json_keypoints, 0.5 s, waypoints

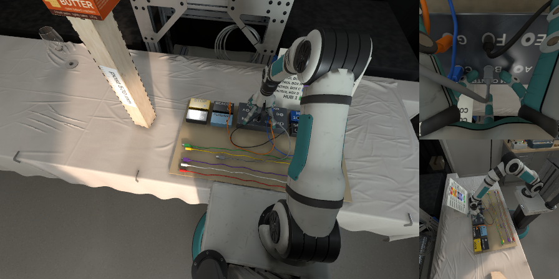R 633 46 75, 5 0 -100, 80 59 4, 137, tips 0 -119 126, 112 -36 129, 19 20 141, -49 67 147, -25 -13 142. Base. Camera 6 198 870, 46 8 -88, 17 -99 0
{"arm": {"points": [627.0, 46.3, 194.6, 570.0, -0.6, 71.8, 696.0, 92.2, 77.7], "thumb": [0.0, -119.1, 126.2], "index": [111.8, -36.0, 129.4], "middle": [18.9, 19.6, 140.9], "ring": [-48.5, 66.8, 147.0], "little": [-25.0, -13.0, 142.1]}, "base": [0.0, 0.0, 0.000]}

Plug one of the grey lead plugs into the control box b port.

{"arm": {"points": [626.6, 45.3, 218.6, 565.0, -1.4, 97.7, 691.6, 92.3, 99.6], "thumb": [0.0, -118.3, 126.6], "index": [111.7, -36.0, 129.5], "middle": [18.9, 19.4, 140.7], "ring": [-50.5, 69.4, 147.1], "little": [-16.4, -11.4, 142.5]}, "base": [0.0, -0.1, -0.001]}
